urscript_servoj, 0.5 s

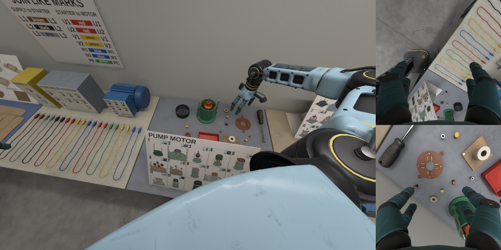R joints 88 84 -110 90 -90 68 84, 413 -500 142, 0 0 -100, -22 98 0, 89, tips 19 -53 131, 19 53 131, -19 53 131, -19 -53 131. L joints 136 83 -123 113 -80 100 29, 398 382 354, 0 0 -100, 100 0 0, 112, tips 19 66 131, 19 -66 131, -19 -66 131, -19 66 131. Torso joints 849. Base. Head -26 57. Camera 115 -31 685, 49 -23 -84, -43 -90 0
servoj([1.5435, 1.4577, -1.9217, 1.5736, -1.5723, 1.1888, 1.4678]) # right
rq_move(52) # right
set_thumb([0.019, -0.053, 0.131]) # right
set_index([0.019, 0.053, 0.131]) # right
set_middle([-0.019, 0.053, 0.131]) # right
set_ring([-0.019, -0.053, 0.131]) # right
servoj([2.3704, 1.4404, -2.1419, 1.9663, -1.3963, 1.7410, 0.5127]) # left
rq_move(0) # left
set_thumb([0.019, 0.066, 0.131]) # left
set_index([0.019, -0.066, 0.131]) # left
set_middle([-0.019, -0.066, 0.131]) # left
set_ring([-0.019, 0.066, 0.131]) # left
set_torso([0.849])
set_base([0.000, 0.000, 0.0000])
set_head([-0.4496, 0.9997])

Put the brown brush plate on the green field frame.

servoj([1.3785, 1.4914, -1.9950, 1.4903, -1.5356, 0.9511, 1.8288]) # right
rq_move(51) # right
set_thumb([0.019, -0.053, 0.132]) # right
set_ring([-0.019, -0.054, 0.131]) # right
servoj([2.3696, 1.4390, -2.1424, 1.9648, -1.3965, 1.7401, 0.5120]) # left
set_head([-0.4473, 0.9997])
